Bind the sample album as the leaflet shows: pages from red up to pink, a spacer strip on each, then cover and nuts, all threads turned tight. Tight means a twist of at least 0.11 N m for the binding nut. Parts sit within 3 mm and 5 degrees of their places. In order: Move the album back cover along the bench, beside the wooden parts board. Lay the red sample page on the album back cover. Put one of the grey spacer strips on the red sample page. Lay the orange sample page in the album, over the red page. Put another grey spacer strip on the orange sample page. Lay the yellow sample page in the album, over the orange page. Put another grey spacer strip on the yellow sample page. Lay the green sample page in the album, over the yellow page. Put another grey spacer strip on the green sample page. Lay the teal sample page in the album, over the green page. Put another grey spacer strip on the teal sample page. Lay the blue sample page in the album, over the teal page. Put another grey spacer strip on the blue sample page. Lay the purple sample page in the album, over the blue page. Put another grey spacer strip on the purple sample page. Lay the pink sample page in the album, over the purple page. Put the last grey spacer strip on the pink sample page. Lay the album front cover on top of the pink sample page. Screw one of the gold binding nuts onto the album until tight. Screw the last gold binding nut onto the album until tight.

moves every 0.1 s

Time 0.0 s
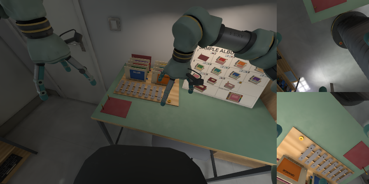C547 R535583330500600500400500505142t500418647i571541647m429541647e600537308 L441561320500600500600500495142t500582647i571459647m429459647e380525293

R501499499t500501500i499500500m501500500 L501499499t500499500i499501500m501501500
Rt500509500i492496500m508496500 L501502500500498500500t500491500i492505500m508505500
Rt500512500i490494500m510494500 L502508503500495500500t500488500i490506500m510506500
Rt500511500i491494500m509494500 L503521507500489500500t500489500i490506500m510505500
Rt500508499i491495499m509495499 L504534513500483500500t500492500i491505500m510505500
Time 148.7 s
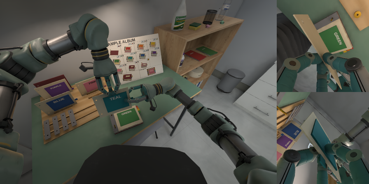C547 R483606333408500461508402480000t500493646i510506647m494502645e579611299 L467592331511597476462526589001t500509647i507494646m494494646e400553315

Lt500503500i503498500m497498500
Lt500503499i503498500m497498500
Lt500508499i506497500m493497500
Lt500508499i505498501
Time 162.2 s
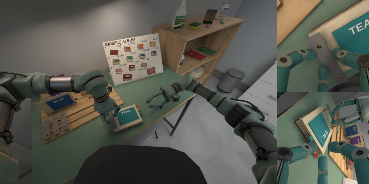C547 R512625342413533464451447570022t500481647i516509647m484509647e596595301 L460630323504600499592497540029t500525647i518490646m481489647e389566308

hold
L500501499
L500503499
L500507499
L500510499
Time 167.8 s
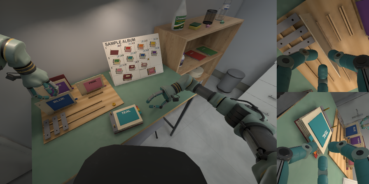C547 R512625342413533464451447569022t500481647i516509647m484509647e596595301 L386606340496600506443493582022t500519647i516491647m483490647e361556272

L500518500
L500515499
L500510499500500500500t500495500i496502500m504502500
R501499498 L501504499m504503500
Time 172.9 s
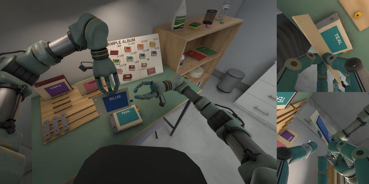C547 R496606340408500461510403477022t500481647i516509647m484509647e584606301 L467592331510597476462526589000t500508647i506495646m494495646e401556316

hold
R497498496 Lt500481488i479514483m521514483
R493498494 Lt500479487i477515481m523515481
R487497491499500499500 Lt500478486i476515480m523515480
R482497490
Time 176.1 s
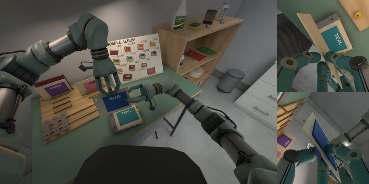C547 R482606334408500461509403477000t500493646i510506647m494502646e579610300 L467592331510597476462526589012t500515646i511492646m489492646e401556316

Lt500504500i505498501
Rt501519488i473482478m524490482
L500498499m498500500
L499491501i501500500
L498483503
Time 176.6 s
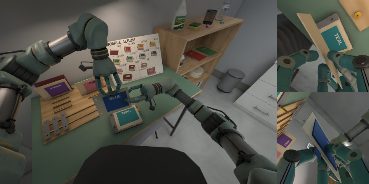C547 R482606334408500461509403478000t500493646i510506647m494502646e579610300 L467591331510597476462526589019t500518647i515491647m485491646e401556316

L498476504
R501499499499500500500 L498476504
R502500499497500499500 L499482502
R503501499494500497500
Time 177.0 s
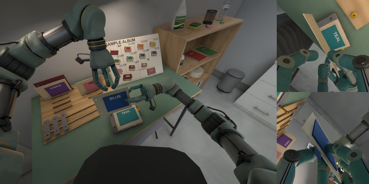C547 R482606334408500461509403479000t500493646i510506647m494502646e579610300 L466584333510597476462526589019t500518647i515491646m485491646e401550316

R506504499488501493500t501519488i473481477m524491482
R509506499482502490500t501519488 L500500499500499500500t500504500i504498500m496498500
R512509499476503487500t501519488 L495503498500495501500t500513500i511494500m489494500
R513510498473503485500t501519488m524492482 L488508496499488503500i511494500
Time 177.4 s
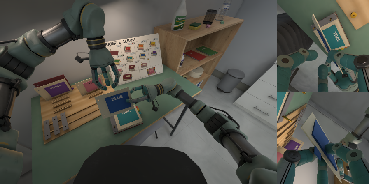C547 R485608334407503462498400498000t500493646i510506647m494502646e582609299 L465583333510597476460526588027t500522647i518489646m481489646e401550315

R513512499470503483500t501519488 L474516493498478506500
R513512499469503482500t501518489m524492483 L462524491497469508500
R513512499468503482500t501518489 L449532489496464509500
R514511499468503482500t501518489 L441538487496462509500
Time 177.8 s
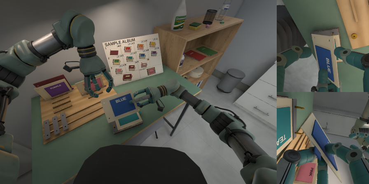C547 R489613334407509464478409534000t500493646i510506647m494503646e586607299 L454591331510597476432524570044t500531647i526485646m474485646e391556309

R514511499469503483500t501518489e506493501 L437540486496462509500
R514512499470503483500t501518489e505493502 L436541486496462510500
R513511499472502485500t500520488i472484479m524487481e502494503 L437541486496462510500
R511510499476502486500 L437542486497462510500
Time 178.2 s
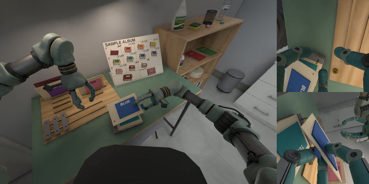C547 R494618334408515463463434565000t500493646i510506647m494502646e590605299 L431606326511597476406518530045t500531647i526485646m474485646e375566294

R509506500482502490500 L439543486501462511500
R506504499488501493500 L441543486505462512500
R504501499 L447541486510462512500
R502499498498500499500 L455537488514463512500
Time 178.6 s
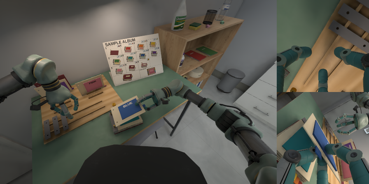C547 R497621335410517461458451576000t500493646i509506647m494502646e591603300 L410622322507598484401505484045t500531647i526485646m474485646e363571275

L468528491514469510500
L480519493511477507500
L491509496507487503500
L497503498
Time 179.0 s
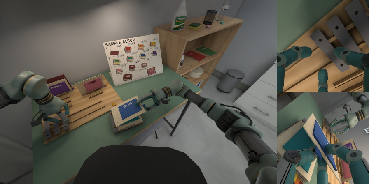C547 R497620335409517461458451576000t500493646i509506647m494502646e591603300 L401630320500600499411500455045t500531647i526485646m474485646e359571264

hold
hold
hold
R499500498500500501500 L500501499
R497502497501500502500 L500504499
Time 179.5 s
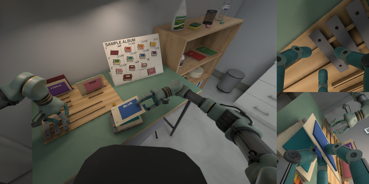C547 R497620335409517461458451576000t500493646i509506647m494502646e591603300 L400631320500600500411500454045t500531647i526485646m474485646e358571263

R494505495501500504500 L501508499
R492506494502500506500i473482479 L501511499
R492507494 L501511498
R494505495501500504500 L501510499
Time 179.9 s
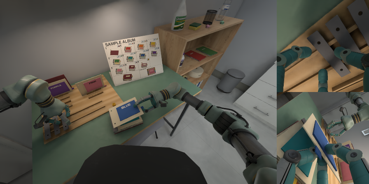C547 R494623333409513461461447575000t500493646i510506647m494502646e589606299 L400635320500600500411500454045t500531647i526485646m474485646e358573263

R497503497 L501508499
R499502498 L501507499
R500502499 L501505499
R501503498 L501502499
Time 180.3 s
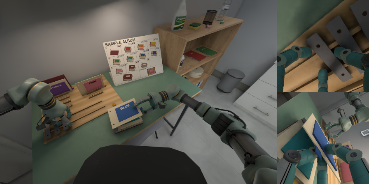C547 R493624333409511461461446575000t500493646i510506647m494502646e587608299 L400638320500600500411500454045t500531647i526485646m474485646e359574263

R501504498 L501500499
R501504498
R501504499
R501504499
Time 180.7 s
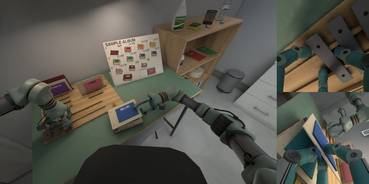C547 R493626333409512461461447575000t500493646i510506647m494502646e587608298 L400638320500600500411500454045t500531647i526485646m474485646e359574263

R501504499
hold
R501501498
hold
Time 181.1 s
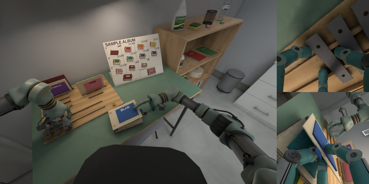C547 R493628333409512461461446575000t500493646i510506647m494502646e586609298 L400638320500600500411500454045t500531647i526485646m474485646e359574263

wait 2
R501498499
hold
L501499499
L502499498
hold
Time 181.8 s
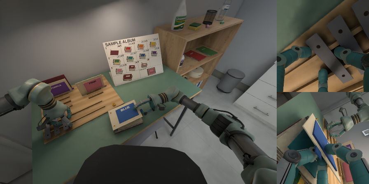C547 R493628333409512461461447575000t500493646i510506647m494502646e587609298 L400638320500600500411500454045t500531647i526485646m474485646e359574263

hold
hold
R500499499501500499500t500517489i476483482m521489483 Lt500496500i497502500m503501500
R500499499502500497500t500514492i481485486m517491488 Lt500495500i496502500m504502500
R500500499503500493500t500511494i484487489m514493491 Lt500495500i496502500
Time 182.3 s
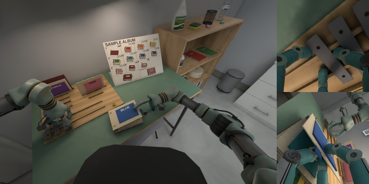C547 R493628333409512461461446575000t500493646i510506647m494502646e587608298 L401638320500600500411500454042t500529647i525485646m475486646e359574263

R500502498504500490500t500509495i486489491m512495493 Lt500495500i496502500m504502500
R500505498505500488500t500508496i488490493m510496494 Lt500495500i496502500m504502500
R500506498505500488500t500508496i490491494m509496495 Lt500499500i496503500m504502500
R501505499504500490500t500507496m508497495 Lt500501500i496503500m499500500
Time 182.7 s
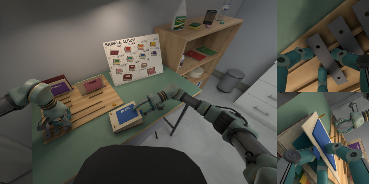C547 R493630333411525462455448572002t500492646i510506647m494502646e589604300 L401638320500600500411500454034t500524647i522487647m479487647e359574263

R501504499503500493500t500505498i493493496m506498497 Li495504500
R501502499t500502499i497498499m502499499 Lt500495499i498502499m502502499
Rt500499500i500501500m500501500 Lt500491497i495503497m508505497
Rt500499500i502501500m499502500 Li496503497
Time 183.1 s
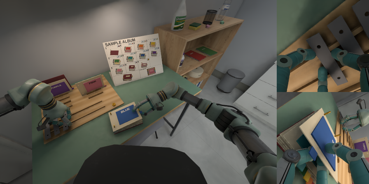C547 R493632333413533463451449571004t500491647i511506648m492502647e589603301 L400638320500600500411500454031t500524647i519488647m480487646e359574263

Rt500497499i503502499m498502499 Li496504497m506505498
Rt500496499i504502499m497503499 Li496505498
Rt500493499i504502499m494505500 Lt500494498
Rt500495500i502501500
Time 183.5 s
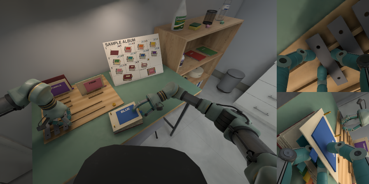C547 R493632333413533463451449571012t500486646i515508647m489505646e589603301 L401638320500600500411500454029t500524647i518488646m482488646e359574263

Ri499500500
hold
hold
hold
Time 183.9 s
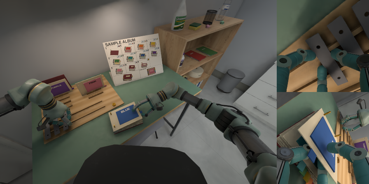C547 R493632333413533463451449571017t500484646i514508647m485507646e589603301 L401638320500600500411500454028t500524647i518488646m482488646e359574263

Rm501501500
R504499500
R507499501
R513499504
